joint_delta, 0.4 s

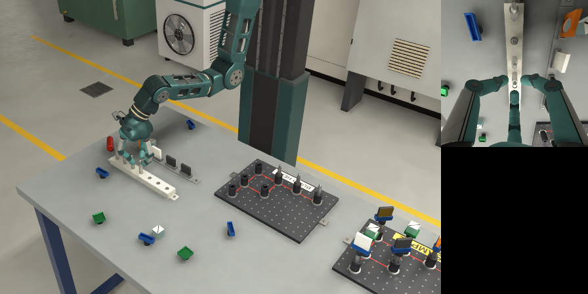R joints 10 6 98 -14 -66 -159, 468 -93 927, 0 0 -100, -87 50 0, 26, tips 0 -21 153, 18 11 153, -18 10 153. Torso joints 832. Base. Camera 1156 784 1768, -63 -51 -59, -64 77 2

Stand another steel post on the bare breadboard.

R499497463491538518500t500500500i499500500m500499500 B500500500
